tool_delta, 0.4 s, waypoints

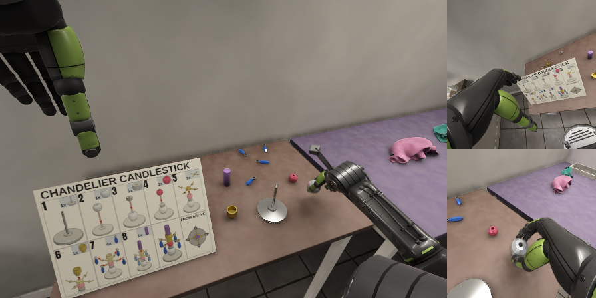R 319 532 535, -29 90 33, 76 1 65, 37, tips 15 20 124, 24 71 126, 6 72 126, -10 40 59, -21 39 53. L -160 111 212, 0 100 0, 59 0 -81, 96, tips 15 12 123, 21 -106 124, 4 -106 125, -13 -107 122, -28 -104 102. Base. Camera 624, 0 58 82, 100 0 0

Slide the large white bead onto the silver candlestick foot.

R529446464514500470486t501522495i498489498m500488497r500501499l500501499 L500500500500500500500
